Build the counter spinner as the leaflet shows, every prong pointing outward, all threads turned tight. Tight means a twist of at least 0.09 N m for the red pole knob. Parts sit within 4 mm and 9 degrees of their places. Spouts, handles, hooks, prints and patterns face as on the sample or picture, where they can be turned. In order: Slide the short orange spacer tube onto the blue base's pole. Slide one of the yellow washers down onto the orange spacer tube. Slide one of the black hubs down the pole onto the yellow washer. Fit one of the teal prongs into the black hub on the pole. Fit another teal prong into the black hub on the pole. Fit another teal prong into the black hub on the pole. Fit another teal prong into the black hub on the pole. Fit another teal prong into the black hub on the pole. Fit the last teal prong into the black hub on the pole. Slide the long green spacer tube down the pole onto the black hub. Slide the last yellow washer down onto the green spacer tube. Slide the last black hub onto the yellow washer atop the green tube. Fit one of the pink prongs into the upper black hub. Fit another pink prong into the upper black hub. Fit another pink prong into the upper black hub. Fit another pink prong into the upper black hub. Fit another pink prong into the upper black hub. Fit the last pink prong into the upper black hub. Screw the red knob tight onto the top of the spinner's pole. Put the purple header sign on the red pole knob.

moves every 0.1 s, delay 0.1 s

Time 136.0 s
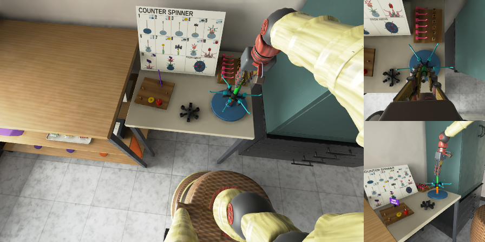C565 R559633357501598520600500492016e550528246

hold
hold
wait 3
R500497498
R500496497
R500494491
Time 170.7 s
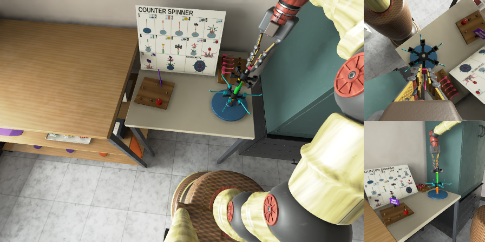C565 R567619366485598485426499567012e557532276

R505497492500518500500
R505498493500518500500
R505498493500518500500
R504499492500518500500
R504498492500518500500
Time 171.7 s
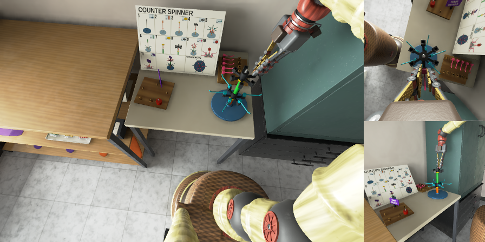C565 R571619359479598498484499599012e557529263

R501499492500515500500
R500499493500513500500
R500498496500509500500
R500498498500504500510
R501498499500501500507
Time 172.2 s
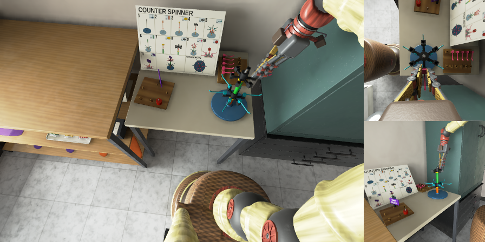C565 R571619357479598503508499600012e555528257

hold
hold
R500499498
hold
hold
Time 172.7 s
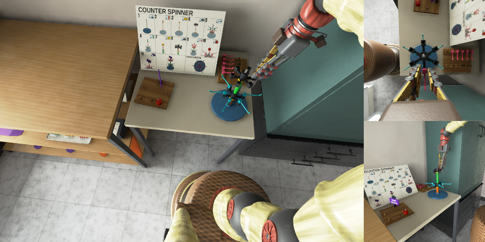C565 R571619357480598503508499600019e555528257

hold
R501496499
R500494499
R500488500
R500484504
R497486517
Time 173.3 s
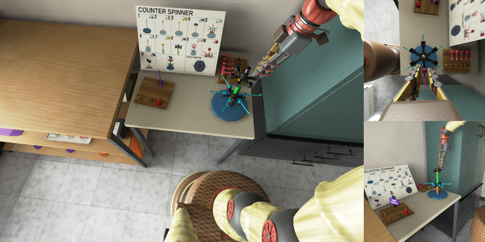C565 R571616357480598503508499600019e555527256

R494493532
R492505543499501500500
R491516546
R490526542500502501500
R489532538
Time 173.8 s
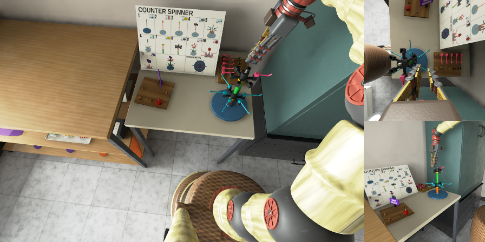C565 R567618376480598501509501600019e557531272

R489538533501502500500
R488542530
R489544527501501500500
R489545525
R489544523501502501500
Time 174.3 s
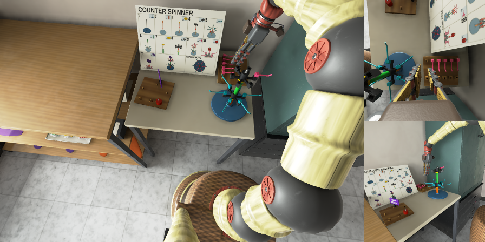C565 R560640394480598501511501599019e558541291

R490542521
R492535517501501500500
R495526511
R498515505
R500507500
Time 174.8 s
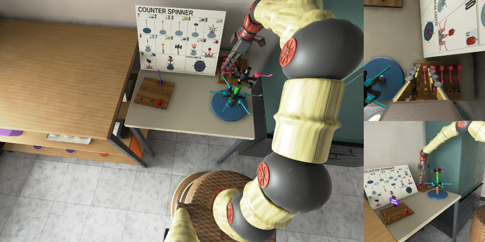C565 R556659403480598501513501599019e558550304

hold
hold
hold
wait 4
R501500499
R501502499
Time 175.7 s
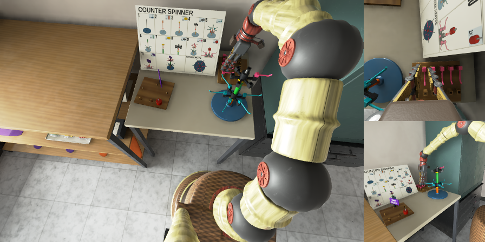C565 R556661403479598502513501599019e558551305

R501507499
R501511499
R501514499
R500512499
R500508499
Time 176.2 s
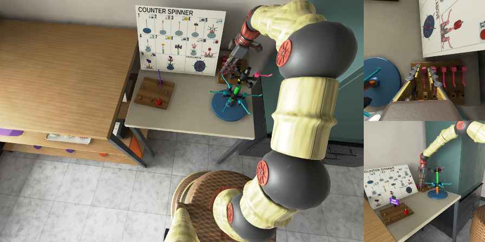C565 R556667403479598502513501599019e558553307

R500503498
hold
R501498499
hold
R501498499500499500480
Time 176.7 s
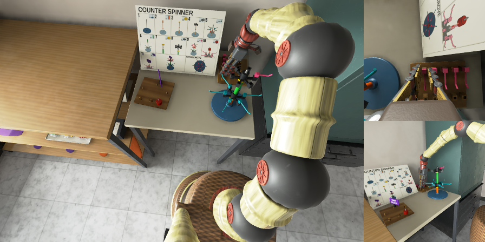C565 R556669403479598502513501599019e558554308

hold
R500498499500500500500
hold
hold
hold
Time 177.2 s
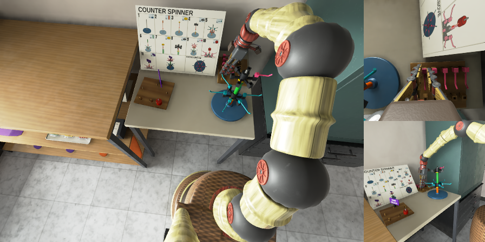C565 R556669403480598502512501599013e558554308

hold
hold
hold
hold
R501496499
R501493499
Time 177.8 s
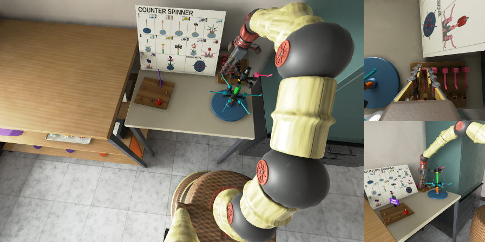C565 R556669403480598502512501599012e558554308

R501486499
R501479498
R502471497500498500500
R503466495500495500500
R503464491500489500500
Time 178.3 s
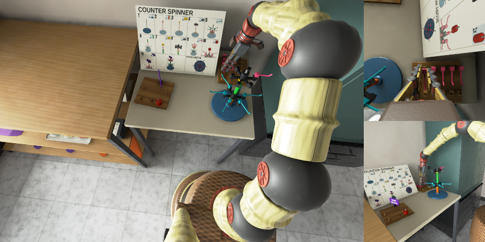C565 R556661403480598502511501599012e558551305

R504466487500484500500
R504467484500481500500
R504468482500481500500
R504469481499481500500
R505469481499480500500
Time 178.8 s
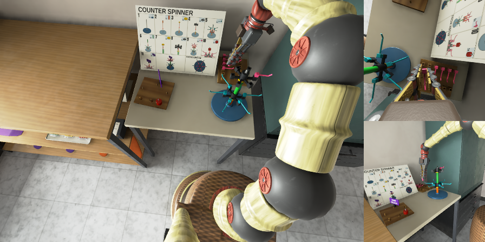C565 R558643396480598497483500599012e558545298

R505469481500480500500
R504470480500481500500
R504469479500481500500
R505470479499481500500
R507472478499481500500
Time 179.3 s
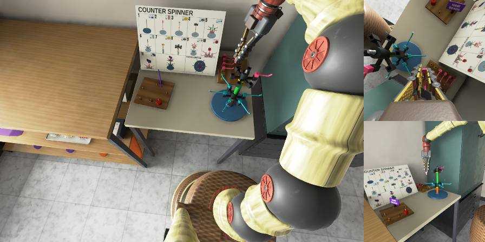C565 R560627386482598490449500586012e557539291

R507474476500481500500
R508476474500481500500
R508478473500482500500
R508486474499486500500
R508492477499490500500
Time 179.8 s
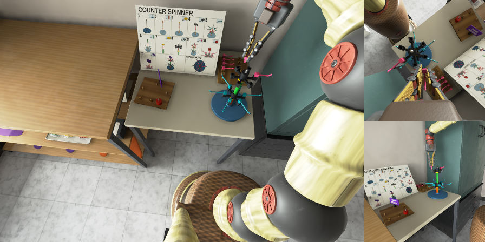C565 R564614374487598485423499563012e556534281

R506497484
R504498492500498500500
R502500497
hold
hold
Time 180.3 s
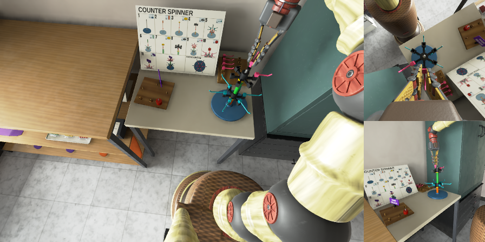C565 R566613367488598483417500556012e556532276

R500498498
hold
hold
hold
hold
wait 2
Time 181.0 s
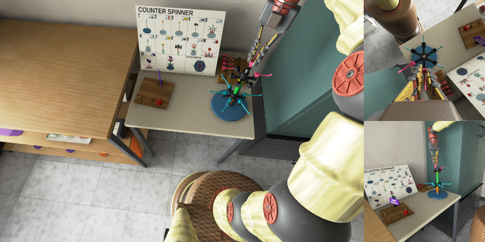C565 R566613367488598483417500556012e556532276

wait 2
R501499498
R501500498500501500500
R501502498
R501503499
R501505499
R501507499
